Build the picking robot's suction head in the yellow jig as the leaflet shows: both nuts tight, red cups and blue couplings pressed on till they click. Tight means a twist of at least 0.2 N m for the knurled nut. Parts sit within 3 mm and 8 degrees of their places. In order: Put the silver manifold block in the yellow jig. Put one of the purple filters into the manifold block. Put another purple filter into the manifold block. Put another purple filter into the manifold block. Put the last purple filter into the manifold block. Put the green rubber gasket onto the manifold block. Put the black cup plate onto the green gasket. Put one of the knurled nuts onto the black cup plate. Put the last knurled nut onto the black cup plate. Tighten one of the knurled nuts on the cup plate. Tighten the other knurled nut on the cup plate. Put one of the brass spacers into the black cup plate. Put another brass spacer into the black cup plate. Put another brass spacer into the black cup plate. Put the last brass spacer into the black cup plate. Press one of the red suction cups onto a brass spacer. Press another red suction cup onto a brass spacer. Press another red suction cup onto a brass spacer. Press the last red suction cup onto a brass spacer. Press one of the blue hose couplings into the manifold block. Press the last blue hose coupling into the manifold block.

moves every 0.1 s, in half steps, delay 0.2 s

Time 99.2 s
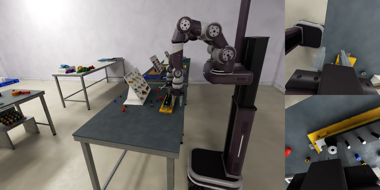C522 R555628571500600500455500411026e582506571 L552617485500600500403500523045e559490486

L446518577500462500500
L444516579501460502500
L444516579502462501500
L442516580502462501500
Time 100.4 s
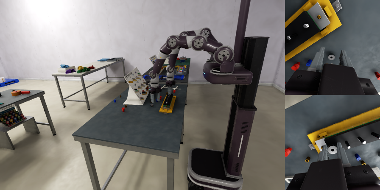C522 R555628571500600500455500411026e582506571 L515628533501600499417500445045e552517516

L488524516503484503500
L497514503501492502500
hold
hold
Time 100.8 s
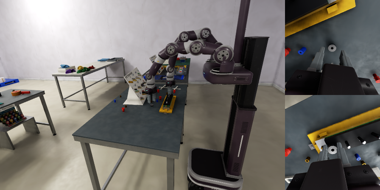C522 R555628571500600500455500411026e582506571 L510634540501600500427500432045e552525518

hold
hold
L502506499
L502516499
L504528499
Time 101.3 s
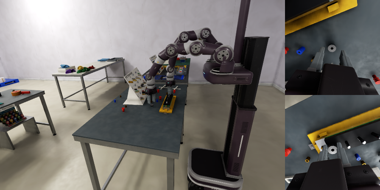C522 R555628571500600500455500411026e582506571 L510634540500600500427500432045e552525518

L502536499
L504532499
L502520499
L502508499
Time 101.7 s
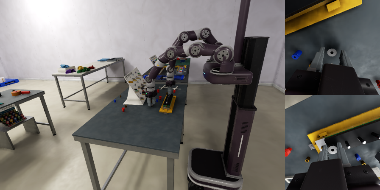C522 R555628571500600500455500411026e582506571 L510641540501600500427500432045e551532518

hold
hold
hold
L502498499502498499460
L502498499502498499460
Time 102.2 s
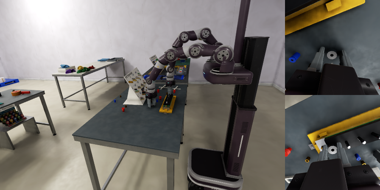C522 R555628571500600500455500411026e582506571 L510642540500600500427500432045e551533518

L502498499500500500467
hold
hold
hold
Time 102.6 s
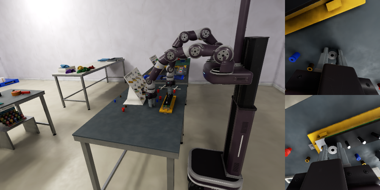C522 R555628571500600500455500411026e582506571 L510642540500600500427500432025e551533518

L502486499
L502472499
L502448499
L508430498
L524426489500500500500
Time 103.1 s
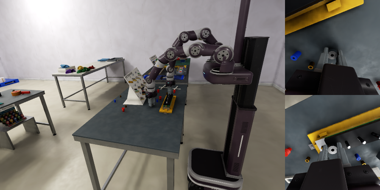C522 R555628571500600500455500411026e582506571 L510639540500600500427500432025e551527518

L546438480
L570456469
L588472459
L595478455
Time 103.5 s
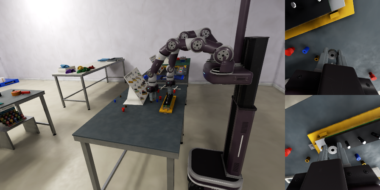C522 R555628571500600500455500411026e582506571 L516625537499600501427500432025e555510516

L593482456
L577492465499498498500
L557504475
L535514485
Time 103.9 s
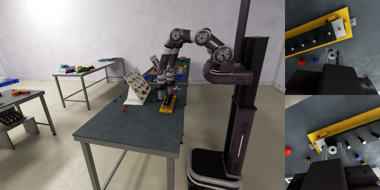C522 R555628571500600500455500411026e582506571 L535621528499600501427500431025e561499514

L517520493
L506514498
L502504499
hold
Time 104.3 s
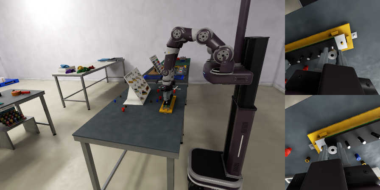C522 R555628571500600500455500411026e582506571 L541624526500600500428500431025e561501514

hold
hold
L502502499
L502506501498500499500
L502510501
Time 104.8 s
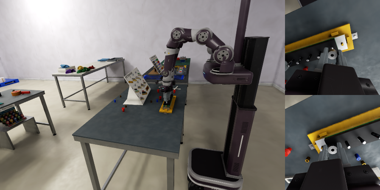C522 R555628571500600500455500411026e582506571 L541625526500600500428500431025e560501514

L502512499500500500500
L502512499
L502510499
L502506499
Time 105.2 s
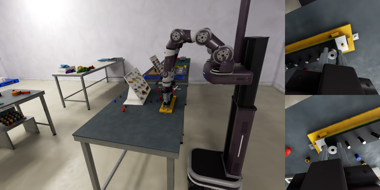C522 R555628571500600500455500411026e582506571 L541627526501600500428500431025e560503515

hold
hold
R502500499500534500500 L502500499500534500500
R502500499500570500500 L502500499500570500500
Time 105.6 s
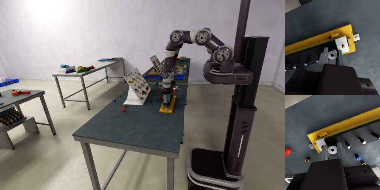C522 R555628571500600500455500411026e582506571 L541629526501600500428500431025e559504515

R502500499500594500500 L502500499500594500500
R502500499500606500500 L502500499500606500500
R502500499500612500500 L502500499500612500500
R502500501498612501500 L502500499500612500500
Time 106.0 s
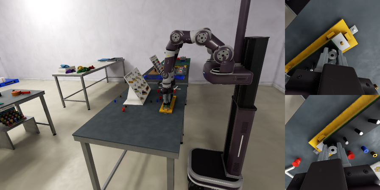C522 R555628571500600500416500446026e582506571 L541629526501600500403500477025e559504515

R502500501498614501500 L502500499500614500500
R502500501500614500500 L502500499500614500500
R502500501500612500500 L504500499501612502500
R502500501500612500500 L504500499501612502500
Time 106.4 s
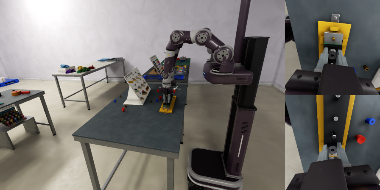C522 R555628571500600499403500526026e582506571 L541629526501600500418501557025e559504515

R502500501500614500500 L504500499500614500500
R502500501500614500500 L504500499498616501500
R502500501500614500500 L504500499498614501500
R502500501500614500500 L504500499498612501500
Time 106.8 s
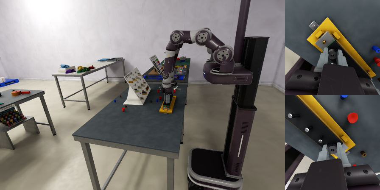C522 R555628571500600500454500589026e582506571 L541629526500600500487500599025e560504515

R502500501500612500500 L503500497498612501500
R502500501500614500500 L503500497498614501500
R502500499500614500500 L503500497498614501500
R502500499500614500500 L503500497498614501500
